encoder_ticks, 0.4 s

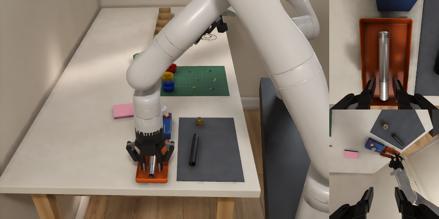R joints -59 44 -114 127 -111 -28 -51, 421 -76 291, 44 69 -58, -71 66 24, 46. L joints 20 34 11 104 -10 42 78, 497 231 27, 1 -1 -100, -99 -15 0, 36. Camera 294 931 730, 18 -80 -58, -98 -19 -4
1382,2552,753,3488,781,1732,1464,46,2270,2439,2168,3237,1938,2521,2936,36

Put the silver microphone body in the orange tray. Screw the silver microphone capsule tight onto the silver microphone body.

1382,2552,753,3488,781,1732,1464,46,2273,2420,2171,3229,1944,2547,2929,36
